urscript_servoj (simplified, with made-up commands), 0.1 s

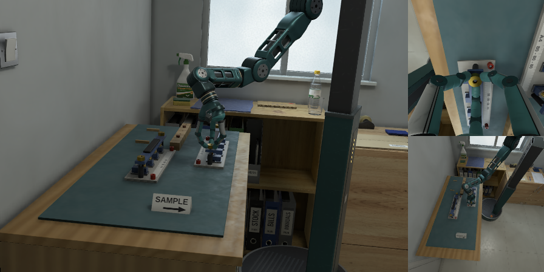R joints -60 38 55 39 -104 78, 266 445 947, 0 -1 -100, 98 -21 0, 21, tips 0 -20 152, 15 9 151, -16 9 152. Torso joints 813. Base. Camera -368 1832 1409, 41 -87 -27, -90 -44 5
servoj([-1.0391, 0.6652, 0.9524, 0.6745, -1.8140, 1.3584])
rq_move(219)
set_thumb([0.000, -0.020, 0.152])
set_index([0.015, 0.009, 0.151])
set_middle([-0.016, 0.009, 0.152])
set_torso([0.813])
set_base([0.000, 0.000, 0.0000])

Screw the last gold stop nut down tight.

servoj([-1.0334, 0.5361, 1.1931, 0.6864, -1.6153, 1.7655])
rq_move(245)
set_thumb([0.000, -0.011, 0.148])
set_index([0.006, 0.004, 0.146])
set_middle([-0.003, 0.001, 0.145])
